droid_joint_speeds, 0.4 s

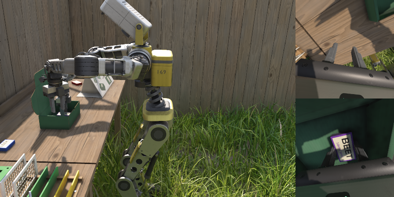R joints 83 11 -111 67 -88 67 -124, 505 -48 799, 0 0 -100, 1 -100 0, 48. L joints 111 54 -115 108 99 -79 10, 428 251 962, 0 0 -100, -64 -77 0, 40. Torso joints 410. Base. Camera -32 1484 1483, 2 -94 -35, -100 -3 2

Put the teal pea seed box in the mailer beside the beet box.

[0.05, 0.02, 0.02, 0.05, 0.02, 0.04, 0.02, 0.42, 0.04, 0.03, 0.02, 0.06, 0.02, -0.04, 0.03, 0.64, 0.001, 0.000, 0.000, 0.000]
